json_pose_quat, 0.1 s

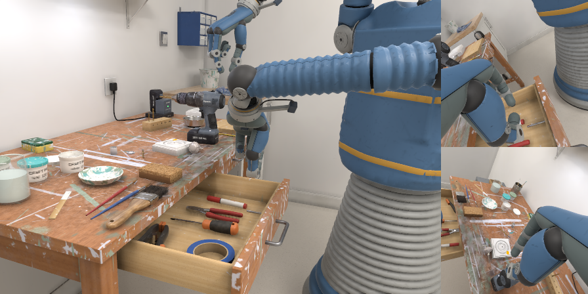R 576 -332 419, 0 0 -100, 100 0 0, 7, tips 26 51 198, 29 98 200, 11 70 120, -18 65 107. L 635 10 130, -1 0 -100, 58 82 0, 6, tips 29 -52 176, 32 -98 178, 11 -70 119, -18 -64 107. Camera 1142 853 480, -41 -87 -27, -91 41 3
{"right": {"position": [0.576, -0.332, 0.419], "rotation": [0.001, -0.707, -0.707, 0.000], "gripper": 0.007, "thumb": [0.026, 0.051, 0.198], "index": [0.029, 0.098, 0.200], "middle": [0.011, 0.070, 0.120], "ring": [-0.018, 0.065, 0.107]}, "left": {"position": [0.635, 0.010, 0.130], "rotation": [0.003, -0.302, -0.953, 0.001], "gripper": 0.006, "thumb": [0.029, -0.052, 0.176], "index": [0.032, -0.098, 0.178], "middle": [0.011, -0.070, 0.119], "ring": [-0.018, -0.064, 0.107]}}

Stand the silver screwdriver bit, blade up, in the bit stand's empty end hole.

{"right": {"position": [0.577, -0.332, 0.418], "index": [0.029, 0.099, 0.200], "middle": [0.010, 0.070, 0.119]}, "left": {"index": [0.031, -0.098, 0.178], "middle": [0.011, -0.070, 0.120]}}
